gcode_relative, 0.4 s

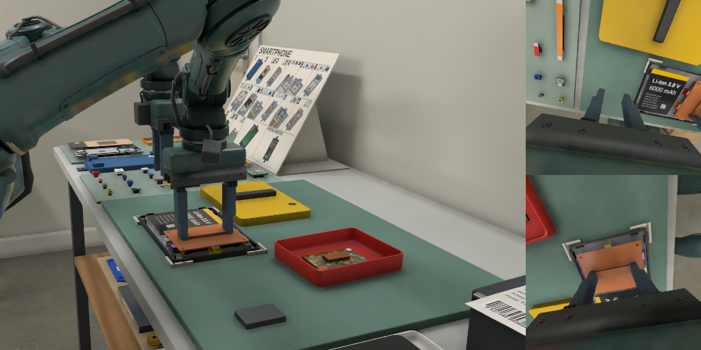R 400 25 40, 0 0 -100, -100 0 0, 59. L 399 241 84, 0 0 -100, 0 -100 0, 32. Base. Camera 118 -780 341, 41 88 -25, 91 -42 2

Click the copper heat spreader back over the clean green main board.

T1 G91 G1 X-0.2 Y-0.1 Z-12.8 A-0.2 B0.2 C0.0 S48.7
